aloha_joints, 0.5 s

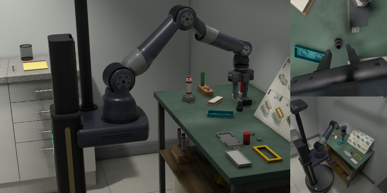R joints -8 56 57 0 66 -93, 640 81 75, 1 0 -100, 98 19 0, 42. Torso joints 529. Base. Camera -242 -1801 758, 21 93 -32, 97 -23 -2
[-0.138, 0.986, 0.993, 0.000, 1.157, -1.627, 0.38, 0.529, 0.000, 0.000, 0.000]

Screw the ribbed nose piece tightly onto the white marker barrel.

[-0.138, 1.056, 1.015, 0.000, 1.066, -1.627, 0.38, 0.529, 0.000, 0.000, 0.000]
